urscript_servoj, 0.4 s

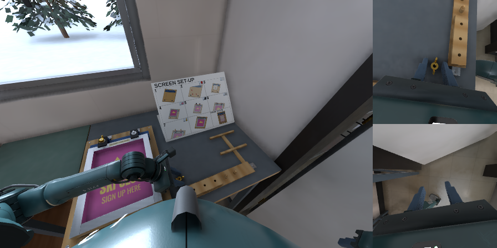R joints 75 132 -125 134 -136 45 71, 120 -489 -9, 16 -19 -97, -77 -64 -1, 50. L joints 33 43 -65 128 -132 62 1, 326 29 17, 18 -57 -80, -95 -31 1, 35. Torso joints 374. Base. Head 0 43. Camera 112 0 507, 73 0 -68, 0 -100 0
servoj([1.3141, 2.3075, -2.1778, 2.3466, -2.3701, 0.7850, 1.2437]) # right
rq_move(140) # right
servoj([0.5717, 0.7547, -1.1387, 2.2394, -2.3039, 1.0765, 0.0186]) # left
rq_move(175) # left
set_torso([0.374])
set_base([0.000, 0.000, 0.0000])
set_head([0.0002, 0.7503])

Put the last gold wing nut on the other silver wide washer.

servoj([0.5699, 0.7535, -1.1391, 2.2401, -2.3071, 1.0760, 0.0196]) # left
rq_move(255) # left
